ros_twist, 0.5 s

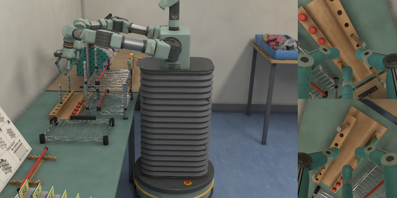R 665 -116 248, 21 0 -98, -98 1 -21, 30, tips 0 -23 146, 20 11 147, -20 11 147. L 666 122 248, 21 0 -98, 98 0 21, 30, tips 0 23 146, 20 -11 146, -20 -11 146. Base. Camera 84 2161 850, 4 -94 -35, -100 -4 0

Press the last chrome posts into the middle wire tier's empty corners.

right_twist: {linear: {x: 0.072, y: -0.016, z: -0.073}, angular: {x: 0.00, y: -0.01, z: 0.00}}
right_gripper: {position: 0.029}
right_thumb: {thumb_x: 0.000, thumb_y: 0.000, thumb_z: 0.000}
right_index: {index_x: 0.000, index_y: 0.000, index_z: 0.000}
right_middle: {middle_x: 0.000, middle_y: 0.000, middle_z: 0.000}
left_twist: {linear: {x: 0.074, y: -0.056, z: -0.074}, angular: {x: 0.00, y: -0.01, z: 0.00}}
left_gripper: {position: 0.030}
left_thumb: {thumb_x: 0.000, thumb_y: 0.000, thumb_z: 0.000}
left_index: {index_x: 0.000, index_y: 0.000, index_z: 0.000}
left_middle: {middle_x: 0.000, middle_y: 0.000, middle_z: 0.000}
cmd_vel: {linear: {x: 0.000, y: 0.000}, angular: {z: 0.000}}
